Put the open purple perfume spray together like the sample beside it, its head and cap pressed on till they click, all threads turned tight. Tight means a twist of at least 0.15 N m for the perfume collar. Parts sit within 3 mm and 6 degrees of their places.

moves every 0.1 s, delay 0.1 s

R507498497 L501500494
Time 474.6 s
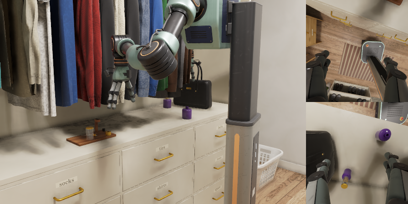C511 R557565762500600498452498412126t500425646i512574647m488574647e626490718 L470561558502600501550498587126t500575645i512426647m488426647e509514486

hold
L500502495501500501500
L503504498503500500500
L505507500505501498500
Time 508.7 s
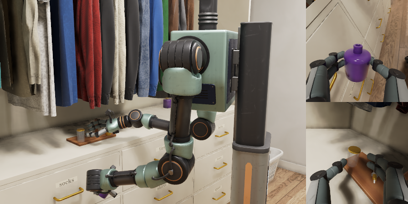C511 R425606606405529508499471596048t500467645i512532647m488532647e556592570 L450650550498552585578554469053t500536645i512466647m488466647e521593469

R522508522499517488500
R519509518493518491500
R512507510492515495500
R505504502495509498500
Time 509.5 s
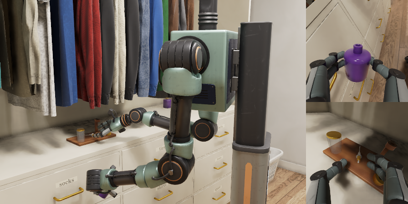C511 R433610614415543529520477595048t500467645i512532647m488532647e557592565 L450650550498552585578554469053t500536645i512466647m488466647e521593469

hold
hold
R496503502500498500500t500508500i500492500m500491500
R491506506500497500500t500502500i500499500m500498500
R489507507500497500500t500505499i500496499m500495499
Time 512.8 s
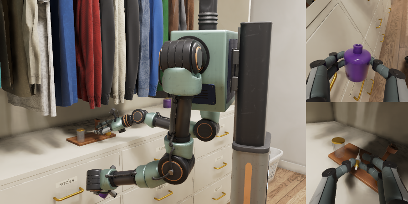C511 R435608609408535519517490598010t500489646i512520646m488511645e565593564 L450650550498552585578554469053t500536645i512466647m488466647e521593469

R540500458465492498500
R542498457464490494500
R542498458465490492500
R542502459466490488500
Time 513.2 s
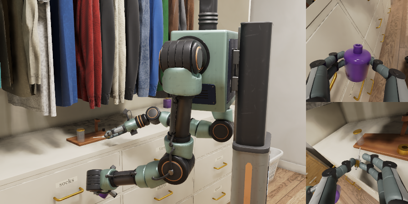C511 R452607591409541491508537593010t500489646i512520646m488511645e581592566 L450650550498552585578554469053t500536645i512466647m488466647e521593469

R541509459467490482500
R538518461469492476500
R533525466471493473500
R526528470473494473500
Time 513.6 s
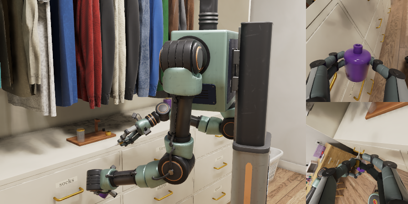C511 R468612575425553460514572568010t500489646i512520646m488511645e588590571 L450650550498552585578554469053t500536645i512466647m488466647e521593469

R517528476476495474500
R504525482482497479500
R494521487487499485500
R489517490493500492500
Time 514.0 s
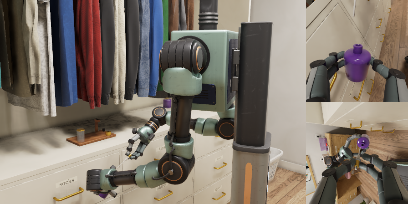C511 R474623566447558439537581545010t500489646i512520646m488511645e579592572 L450650550498552585578554469053t500536645i512466647m488466647e521593469

R489515492
R493509495
hold
hold
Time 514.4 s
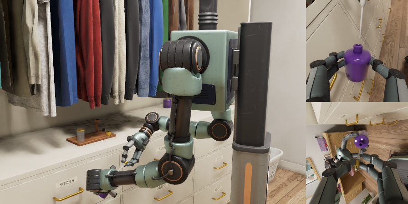C511 R470628563449558436541581542010t500489646i512520646m488511645e575593570 L450650550498552585578554469053t500536645i512466647m488466647e521593469

hold
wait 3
R497503497501500499500
R492506496501500498500
R490509495
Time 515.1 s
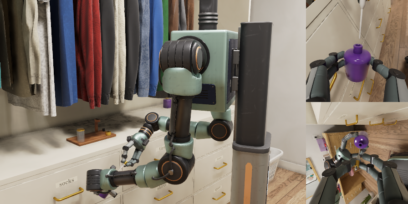C511 R469628563450559437542580543010t500489646i512520646m488511645e573593569 L450650550498552585578554469053t500536645i512466647m488466647e521593469

R490512494
R486516491
R483520489
R484519490
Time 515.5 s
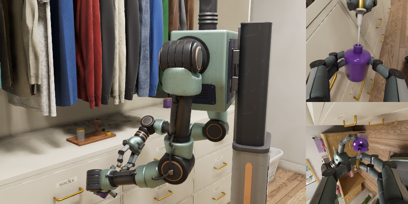C511 R464634561450560437542580542010t500489646i512520646m488511645e566593566 L450650550498552585578554469053t500536645i512466647m488466647e521593469

R486516492
R489514494
R491512494
R495507495
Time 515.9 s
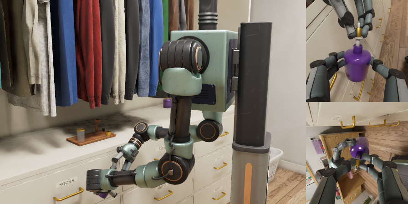C511 R458641558450560437542580543010t500489646i512520646m488511645e561593565 L450650550498552585578554469053t500536645i512466647m488466647e521593469

hold
hold
hold
hold
hold
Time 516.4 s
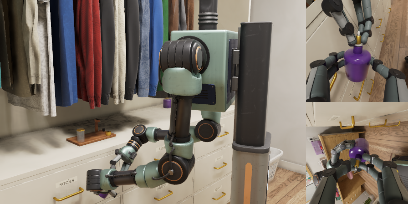C511 R457642557450560437542580543010t500489646i512520646m488511645e560593564 L450650550498552585578554469053t500536645i512466647m488466647e521593469

R501501500
hold
hold
hold
Rt500499500m500497499
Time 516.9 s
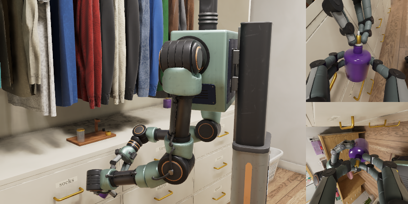C511 R457642557450560437542580543010t500489646i512520646m488511645e560593565 L450650550498552585578554469053t500536645i512466647m488466647e521593469

R501500499t500499500m500499500
Rt500499500i500502500m500502500
R502499500t500498500i500503500m500504500
R506494505t500496500i500505500m500505500
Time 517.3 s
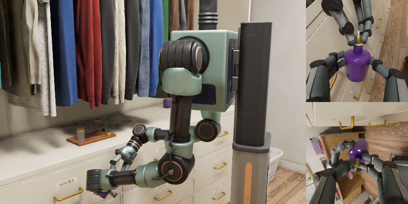C511 R457642558450560437542580543013t500487646i512522646m488513645e561593565 L450650550498552585578554469053t500536645i512466647m488466647e521593469

R510488511501499500500t500488500i500508500m500509501
R514484516505499503500t500486500i500510500m500512501
R515481519510500506500i500506500
R513475524520501511500i500501500
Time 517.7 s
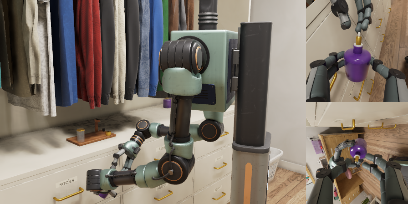C511 R462636565448562441539578548036t500474646i512531646m488524646e567593568 L450650550498552585578554469053t500536645i512466647m488466647e521593469

R510469530529502515500i500496500m500503500
R507466535534503517500
R505466538536503517500
R503466539536504516500
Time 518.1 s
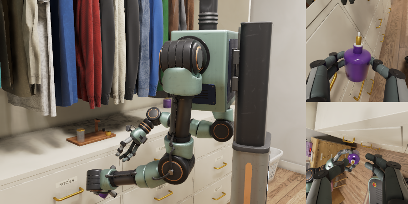C511 R465622580431568473525557578038t500472646i512527646m488526646e579592564 L450650550498552585578554469053t500536645i512466647m488466647e521593469

R501468538535504516500
R499474539534505515500
R496482539532505512500
R490493543530504510500
